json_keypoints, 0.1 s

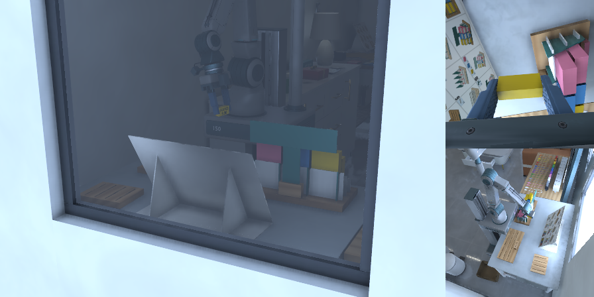R 361 59 1084, 5 25 -97, -99 16 -1, 53. Base. Camera 1992 940 1507, -84 -45 -29, -47 88 -1
{"arm": {"points": [355.7, 28.8, 1200.4, 397.3, 53.2, 1084.6, 325.1, 64.9, 1084.2]}, "base": [0.0, 0.0, 0.000]}

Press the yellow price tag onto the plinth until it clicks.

{"arm": {"points": [323.5, 78.3, 1209.2, 350.5, 113.8, 1093.4, 287.9, 105.2, 1093.4]}}
